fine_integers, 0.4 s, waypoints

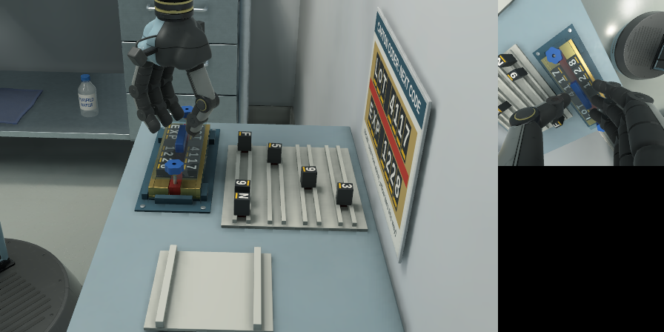R 619 202 99, 1 -1 -100, -100 -7 -1, 36, tips 0 -31 176, 30 28 178, 0 28 178, -30 28 178. Base. Camera 1296 -446 572, -54 66 -52, 77 64 2
61852,20172,9866,-23001,21389,-150,3576,0,-3065,17568,3034,2830,17806,0,2841,17828,-3034,2829,17806,0,0,0

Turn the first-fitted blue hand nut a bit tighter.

59655,22967,9877,-29543,10692,-85,3592,0,-3117,17534,3034,2784,17811,0,2892,17825,-3034,2810,17819,14,1,2
